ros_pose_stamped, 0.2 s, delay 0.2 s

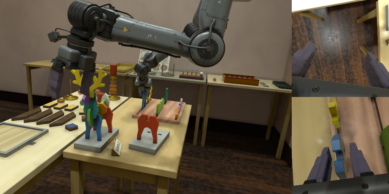R 406 -453 86, 0 -57 -82, -100 0 0, 36. L 424 400 284, 22 1 -98, -33 -94 -8, 94. Base. Camera 77 986 452, 21 -94 -25, -97 -23 6
right_pose: {position: {x: 0.4060, y: -0.4530, z: 0.0859}, orientation: {x: 0.673, y: -0.676, z: 0.212, w: 0.212}}
right_gripper: {position: 0.0363}
left_pose: {position: {x: 0.4236, y: 0.4001, z: 0.2840}, orientation: {x: -0.979, y: 0.169, z: -0.109, w: 0.023}}
left_gripper: {position: 0.0940}
base: {forward: 0.0000, left: 0.0000, turn_left: 0.000}

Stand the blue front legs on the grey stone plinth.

right_pose: {position: {x: 0.4059, y: -0.4532, z: 0.0862}, orientation: {x: 0.673, y: -0.675, z: 0.213, w: 0.212}}
right_gripper: {position: 0.0003}
base: {forward: 0.0001, left: 0.0001, turn_left: 0.000}
